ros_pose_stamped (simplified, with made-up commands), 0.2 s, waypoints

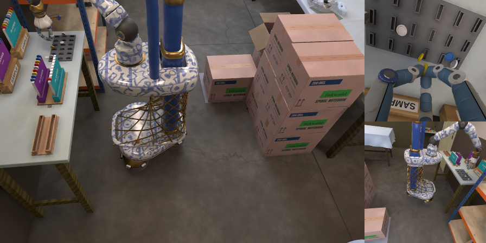R 518 -249 854, -1 -1 -100, 23 97 -1, 0, tips 0 -9 145, 4 4 145, -5 5 144. Base. Camera -14 1177 1915, -12 -58 -80, -99 13 6
pose: {position: {x: 0.5184, y: -0.2492, z: 0.8540}, orientation: {x: -0.115, y: -0.993, z: 0.005, w: 0.005}}
gripper: {position: 0.0000}
thumb: {thumb_x: 0.0000, thumb_y: -0.0094, thumb_z: 0.1450}
index: {index_x: 0.0044, index_y: 0.0042, index_z: 0.1448}
middle: {middle_x: -0.0055, middle_y: 0.0045, middle_z: 0.1445}
base: {forward: 0.0000, left: 0.0000, turn_left: 0.000}

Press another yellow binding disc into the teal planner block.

pose: {position: {x: 0.5087, y: -0.1991, z: 0.8768}, orientation: {x: -0.098, y: -0.995, z: 0.001, w: 0.007}}
gripper: {position: 0.0390}
thumb: {thumb_x: 0.0000, thumb_y: 0.0197, thumb_z: 0.1234}
index: {index_x: -0.0267, index_y: -0.0162, index_z: 0.1115}
middle: {middle_x: 0.0272, middle_y: -0.0158, middle_z: 0.1107}
base: {forward: 0.0001, left: 0.0000, turn_left: 0.000}
